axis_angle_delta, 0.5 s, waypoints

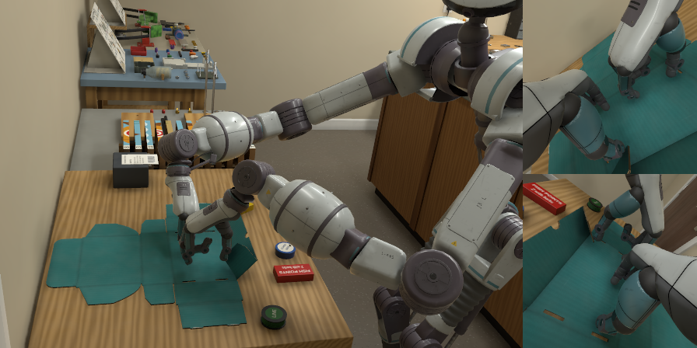R 785 -43 822, 1 0 -100, 3 100 0, 44, tips 21 13 153, 21 101 154, 8 54 92. L 750 73 843, -7 0 -100, -100 5 7, 44, tips 22 -13 153, 22 -101 154, 8 -54 93. Base. Camera 949 1169 1610, -25 -87 -43, -97 24 9

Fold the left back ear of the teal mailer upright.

right position: -0.1 -0.3 -2.7; rotation: -0.48 0.82 0.30 0.7; gripper: 4.1; thumb: 0.0 0.2 0.0; index: 0.1 0.0 0.1; middle: 0.0 0.0 0.0
left position: 7.0 8.2 0.8; rotation: -0.01 0.34 -0.94 5.4; gripper: 4.3; thumb: -0.1 -0.1 0.0; index: 0.0 0.0 0.0; middle: 0.0 0.0 0.0
base: 0.0 0.0 0.0
